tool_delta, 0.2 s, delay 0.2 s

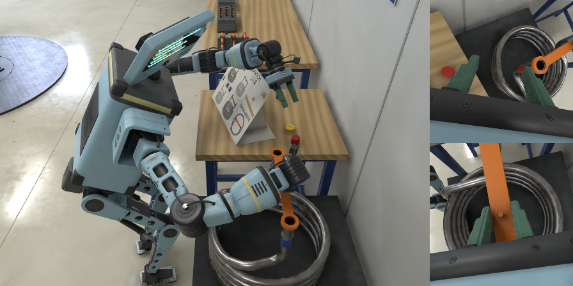R 210 865 829, 3 81 59, 100 -2 -1, 29. L 270 750 1139, 38 76 -52, -65 -17 -74, 66. Base. Camera 1027, -1 64 77, 100 2 0

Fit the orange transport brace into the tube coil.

R492500511500500500472 L500500500 B500500500
